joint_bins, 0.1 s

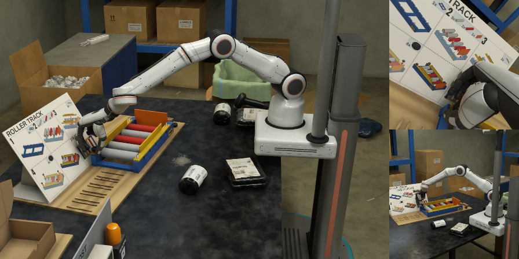R joints -24 52 68 -60 40 64, 841 256 97, 10 -3 -99, 96 -25 10, 36, tips 21 37 177, 34 95 178, 9 95 178, -14 57 94, -31 55 84. Torso joints 521. Base. Camera 206 1901 977, 12 -90 -42, -99 -13 0

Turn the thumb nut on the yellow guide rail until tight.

129 122 139 123 124 136 66 128 128 128 128 128 128 128 128 128 128 128 128 128 128 128 128 128 128 128
